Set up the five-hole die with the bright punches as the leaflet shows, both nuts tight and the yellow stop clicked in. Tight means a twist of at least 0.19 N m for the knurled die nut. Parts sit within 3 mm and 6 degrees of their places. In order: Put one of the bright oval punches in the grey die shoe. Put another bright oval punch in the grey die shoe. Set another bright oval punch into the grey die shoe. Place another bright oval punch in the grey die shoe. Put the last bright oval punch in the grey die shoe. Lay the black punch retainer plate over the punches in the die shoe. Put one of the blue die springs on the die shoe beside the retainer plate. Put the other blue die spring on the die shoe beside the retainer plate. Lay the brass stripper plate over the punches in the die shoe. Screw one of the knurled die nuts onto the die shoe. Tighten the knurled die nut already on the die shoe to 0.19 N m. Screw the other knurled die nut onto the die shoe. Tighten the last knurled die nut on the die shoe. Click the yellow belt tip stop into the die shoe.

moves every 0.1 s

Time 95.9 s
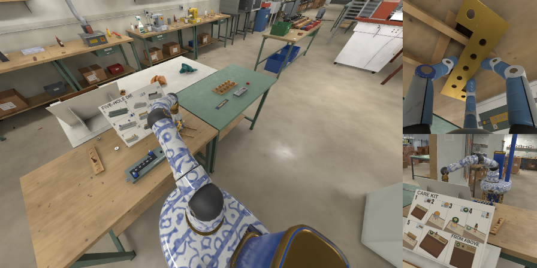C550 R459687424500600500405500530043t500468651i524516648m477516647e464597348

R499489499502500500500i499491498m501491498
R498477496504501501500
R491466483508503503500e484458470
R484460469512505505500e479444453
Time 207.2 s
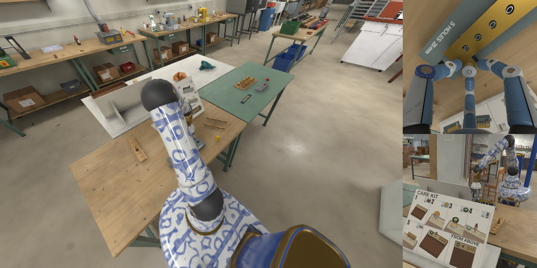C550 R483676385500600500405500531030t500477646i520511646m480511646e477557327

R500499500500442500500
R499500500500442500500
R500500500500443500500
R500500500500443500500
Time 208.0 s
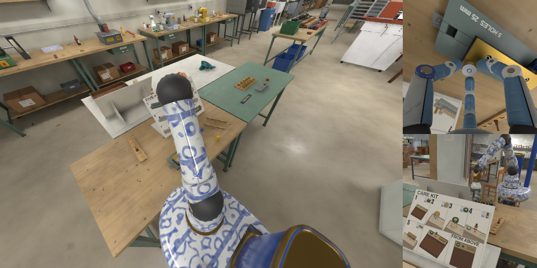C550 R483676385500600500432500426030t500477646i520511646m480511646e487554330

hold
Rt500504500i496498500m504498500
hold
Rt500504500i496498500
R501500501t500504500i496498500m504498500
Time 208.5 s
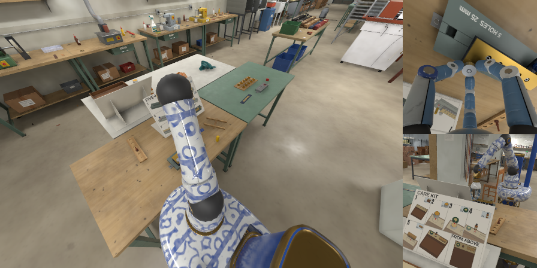C550 R483676385500600500432500427023t500480646i517510646m483510646e487555330

R501500501500501500500t500499500i496498500m504498500
Ri501500500m501499500
R500500500500513500500t500508497i490494495m509495495
R500500500500533500500t500517492i481489488m518489488
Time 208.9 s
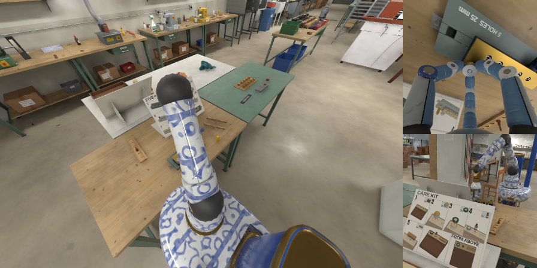C550 R484676386500600500430500428022t500480646i516510647m484509647e487555330

R500500500500549500500t500522489i474485482m525485482
R500500500500556500500t500520489
R500500500500558500500m523485484e481505496
R500500500500558500500
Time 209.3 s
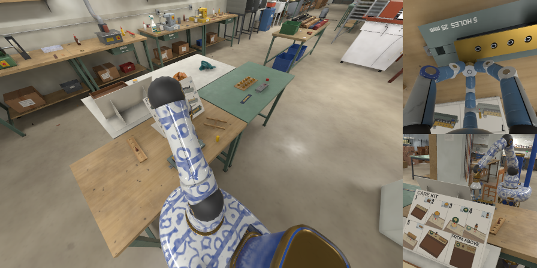C550 R483677386500600500400500490017t500483646i514509646m486509645e481556328

R500500500500557500500
R500500500500557500500
R500500500500557500500e479508495
R500500500500558500500
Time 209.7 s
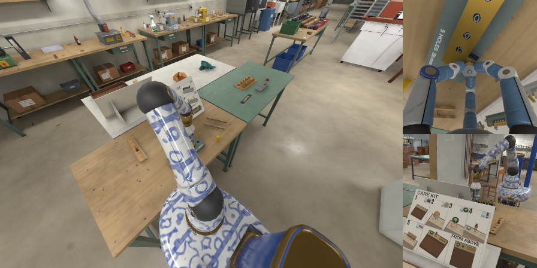C550 R483677386500600500433500574017t500483646i514509646m486509645e473559327

R500500500500558500500
R500500499500557500500
R500500499500557500500e480511496
R500500499500557500500
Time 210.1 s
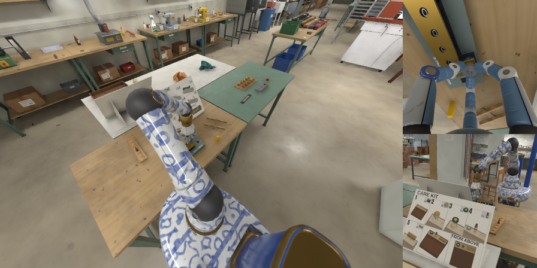C550 R483677385500600500498500600017t500483645i513509646m486509645e465563325

R500500500500557500500
R500500500500558500500
R499500500500558500500e481515496
R499500499500558500500
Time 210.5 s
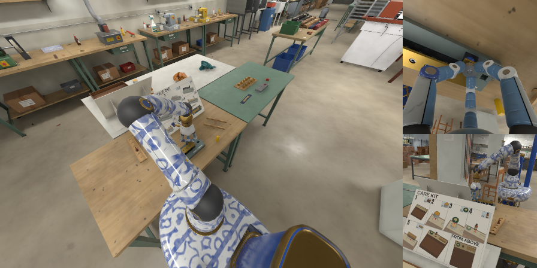C550 R483677385500600500580500561017t500483645i514509646m487510645e457568324

R499500500500557500500
R499500500500557500500m521482484e483515496
R499500500501557500500
R499500501501558500500
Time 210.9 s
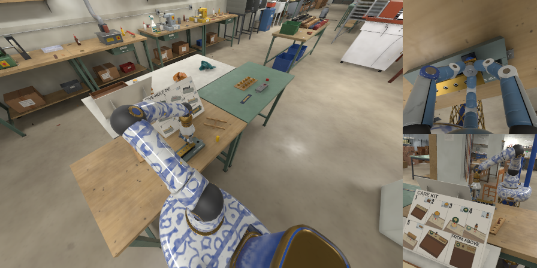C550 R483677385500600500599500484018t500483645i517506646m488510645e451574323

R500500501500546500500i472489483m519482485e489514498
R500500500500524500500i471493483
Ri471497484m518478484
hold
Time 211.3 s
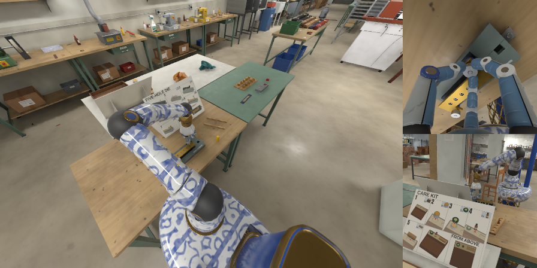C550 R483677385500600500583500445017t500484645i517502645m489513645e448578322

Ri470499484m517476484
R500500500500504500500i470500484m516475484
R500500500500512500500
R500500500500513500500i469501484m515474484
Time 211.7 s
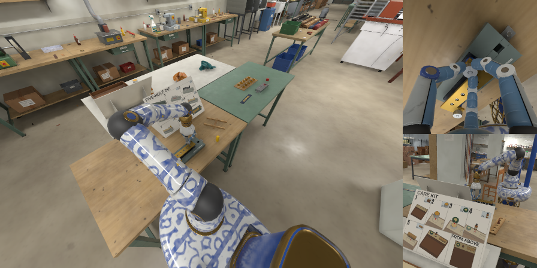C550 R483677385500600500579500439017t500484645i516502645m489513645e448578322

R500500499500508500500
Rt501518490i469503484m515473484
hold
Rt501518490i468505484m514472484
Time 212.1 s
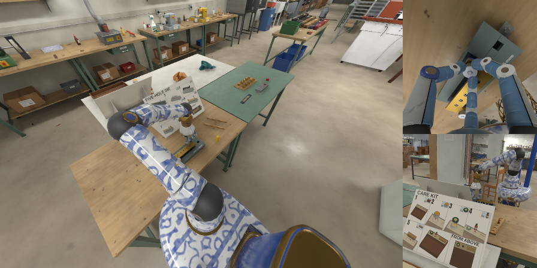C550 R483677385500600500575500434017t500484645i516502645m489513645e447579322

R500500499500503500500
R499500499500508500500t501518490i468505484m514471483
R499500499500509500500
hold
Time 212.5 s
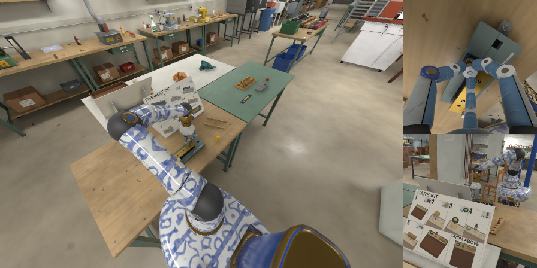C550 R483677385500600500570500429017t500484645i515504645m485511646e447579322

hold
R499500499500506500500
R499500499500510500500
R499500499500508500500
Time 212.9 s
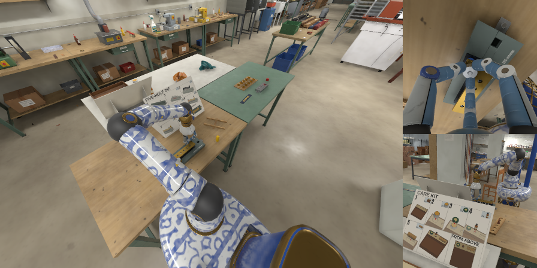C550 R483677386500600500565500424017t500485645i515504645m485510646e446580322

hold
R499500499500502501500
hold
R499500499500502500500
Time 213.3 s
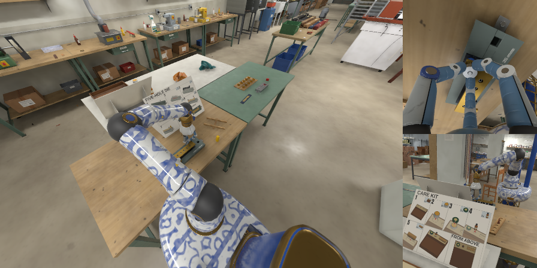C550 R483677386500600500563501422017t500485645i515504645m485510646e447580322

R499500499500506500500
R499500499500510500500
hold
R499500499500504500500
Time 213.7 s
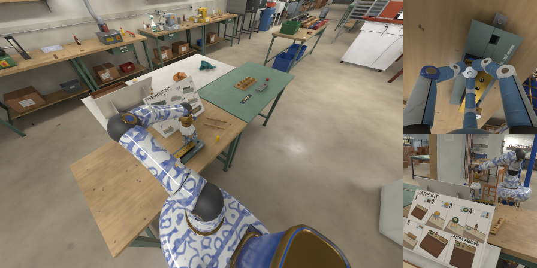C550 R483677386500600500557500418017t500485645i515504645m485510646e446580322

Rt501517490m518472482
hold
Rt501513494i476501489m517479487
Rt500505498i492499497m506493497
R499499499t500499500i500501500m499500500
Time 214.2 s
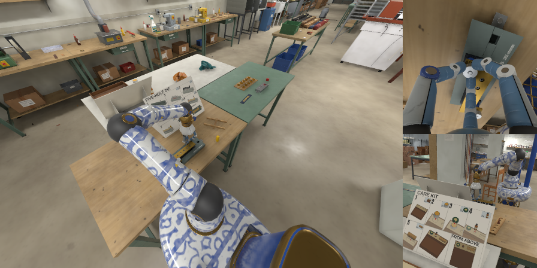C550 R483677386500600500556500417018t500484645i517503645m485511646e446580322

Rt500499500i501501500m498500500
Rt500498500i500502500m497500500
R500500499t500498500i500503500m497500500
Rt500496500i501504500m497501500
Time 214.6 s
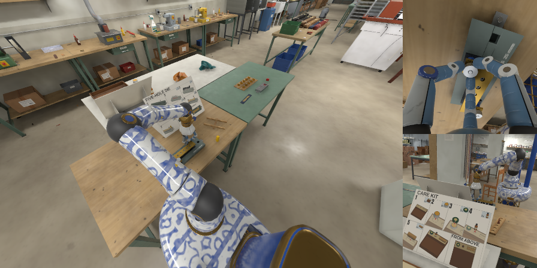C550 R483677385500600500555500417024t500481645i519504646m482512646e446580321

Ri501504499
Rt500499500i501503499
hold
Ri500499500
Rt500498500i501502501m499500500
Rt500497501i501503501
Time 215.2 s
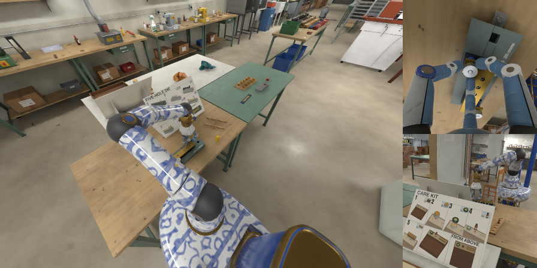C550 R483677385500600500555500417029t500478645i521508646m480513646e446580321

Rt500497501i501504501m498500500
Rt500498501i501503501
R500498500t500497500i502503500m498500500
R500488500t500498500i501502500e499498497
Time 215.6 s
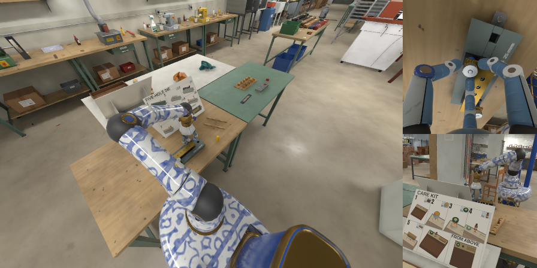C550 R483676385500600500555500417034t500475646i522512646m478513646e446580321

R501478500501499500500
R507474500506492500500
R514476501511484500500
R522482502514475499500
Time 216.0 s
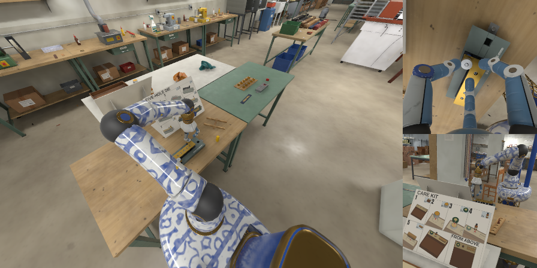C550 R487666386499599511568509427035t500475646i522513646m478513646e448573317

R528488504515469496500
R530493504512465493500e521477498
R528495504509464491500e520482503
R526497504505463489500e520486506
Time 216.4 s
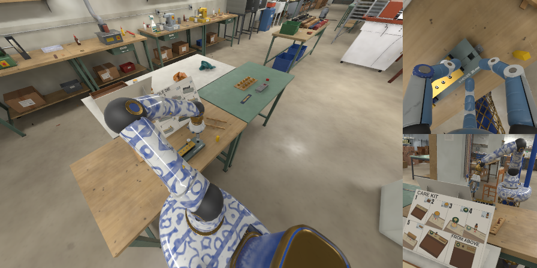C550 R499663388498596526595510470035t500475646i522513646m478513646e457563316

R526498504503463487500e520488508
R525498505502463487500e519490508
R524498505502463487500e520490508
R524500504501464487500e520491508
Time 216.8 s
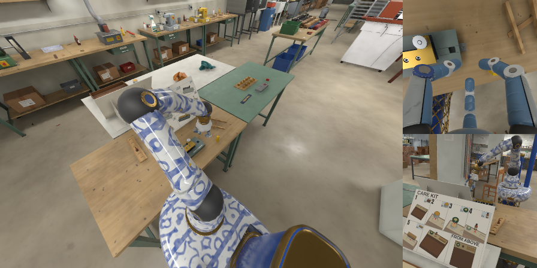C550 R509663390501596529597492523035t500475646i522513646m478513646e465558319

R524500504501464487500e521492508
R525501504501464486500e521493509
R526501505500464486500e521494510
R527503505499464486500e522496511
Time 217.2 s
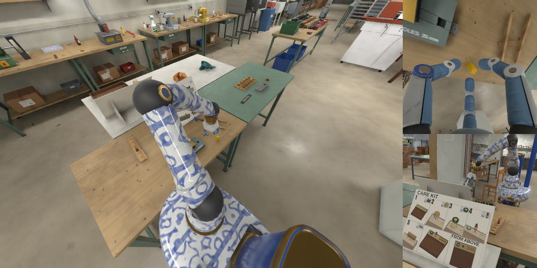C550 R520663392504595531570475567035t500475646i522513646m478513646e474555323

R528504505499464486500e523498512
R530507505499466486500
R529511505499470488500
R520516503500479491500
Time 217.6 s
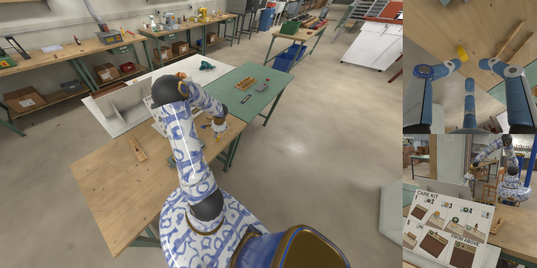C550 R532667395506594532527467590035t500475646i522513646m478513646e484555329

R510517501500488495500
R503511499500495498500
hold
hold
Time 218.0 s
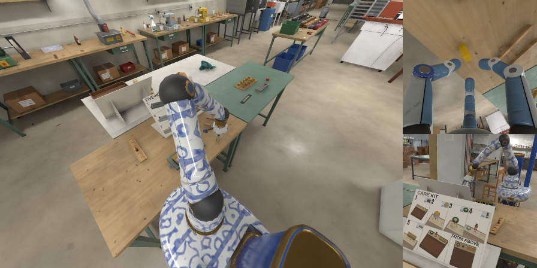C550 R533671395507594533520466592035t500475646i522513646m478513646e488556332

hold
R498502501500510500500
R497505502501521500500
R495507502501529500500
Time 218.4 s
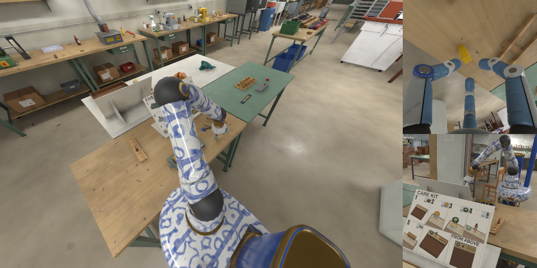C550 R533672395513594531537466586035t500475646i522513646m478513646e484558332

R496508502500532500500
R497509502500532499500e456534507
R497510503500528499500e461535507
R499513502501518499500e478526508
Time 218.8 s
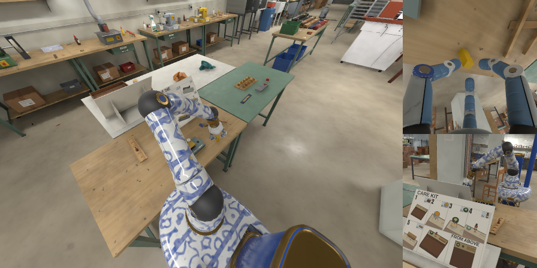C550 R532676396525594523569466564035t500475646i522513646m478513646e468570335

R501517502
R503518502
R502515502500500500500
R501509501
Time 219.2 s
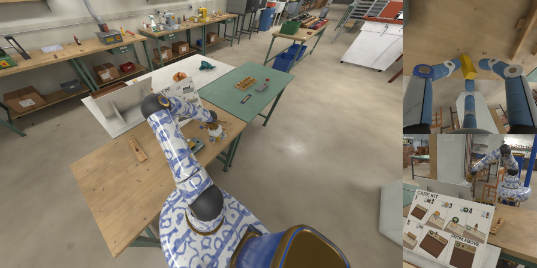C550 R532683396526594522571466561035t500475646i522513646m478513646e468575339

hold
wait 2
Rt500502500i498499500m502499500
Rt500504500i496498500m504498500
hold
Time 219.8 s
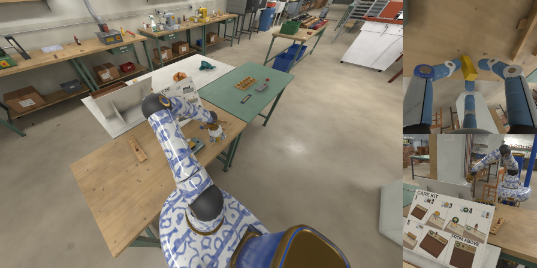C550 R533684396526594523571466562032t500476646i521512646m479512646e468575339

Rt500504500i496498500m504498500
Rt500504500i496498500m504498500
Rt500504500i496498500m504498500
Rt500504500i496498500m504498500
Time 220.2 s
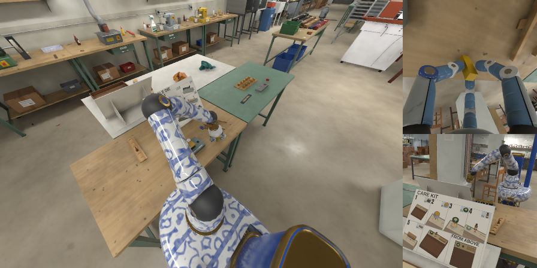C550 R533684396526594523571466562022t500481646i516510646m483510646e468575339

Rt500504500i496498500m504498500
Rt500504500i496497500m504498500
Rt500504498i493496497m507496497
Rt500514492i481489487m519489487
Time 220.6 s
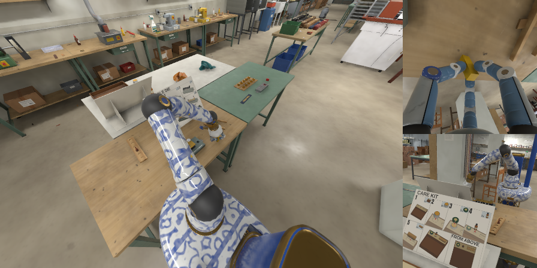C550 R532684396526594523571466562017t500484647i514508647m485509647e468575339

Rt500523485i471483476m529483476
Rt500524485i469483475m531483475
Ri470484476
Rm530484477
hold
Rm530485477
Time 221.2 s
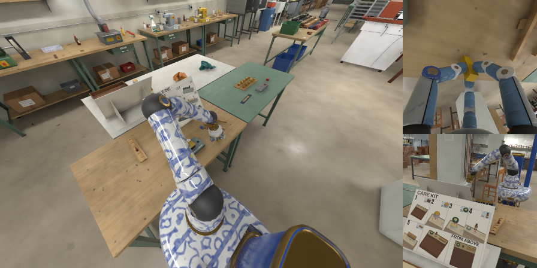C550 R533684396526594523571466562012t500486645i513506645m487506645e468575339

R500498500500499501500
R499490499500496502500
R496481499499491502500
R489478498498481503500
